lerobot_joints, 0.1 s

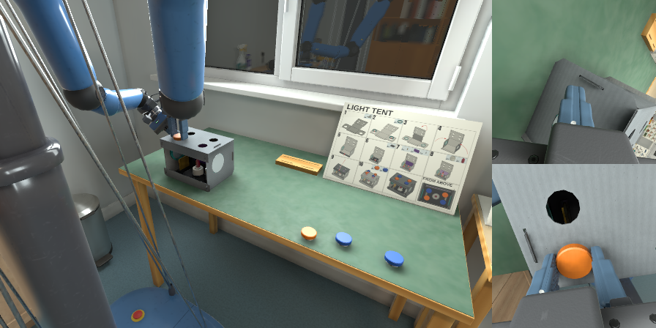R joints -50 22 77 -1 -98 50, 399 159 167, 2 0 -100, 0 -100 0, 40. L joints 27 8 72 45 -88 -12, 486 250 99, 25 -66 -71, 25 -66 71, 0. Torso joints 767. Base. Camera -240 -523 528, 75 47 -47, 53 -84 2
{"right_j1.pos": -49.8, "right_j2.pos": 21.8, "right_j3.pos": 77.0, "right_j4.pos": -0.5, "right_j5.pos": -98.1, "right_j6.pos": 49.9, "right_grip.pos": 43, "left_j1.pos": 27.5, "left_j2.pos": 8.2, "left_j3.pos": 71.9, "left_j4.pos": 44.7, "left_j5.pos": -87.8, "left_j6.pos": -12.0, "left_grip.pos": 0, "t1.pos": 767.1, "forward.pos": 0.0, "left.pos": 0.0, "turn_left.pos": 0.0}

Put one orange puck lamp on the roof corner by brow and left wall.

{"right_j1.pos": -49.8, "right_j2.pos": 21.9, "right_j3.pos": 76.9, "right_j4.pos": -0.5, "right_j5.pos": -98.1, "right_j6.pos": 49.9, "right_grip.pos": 60, "left_j1.pos": 27.5, "left_j2.pos": 8.2, "left_j3.pos": 71.9, "left_j4.pos": 44.7, "left_j5.pos": -87.8, "left_j6.pos": -12.0, "left_grip.pos": 0, "t1.pos": 767.0, "forward.pos": 0.0, "left.pos": 0.0, "turn_left.pos": 0.0}
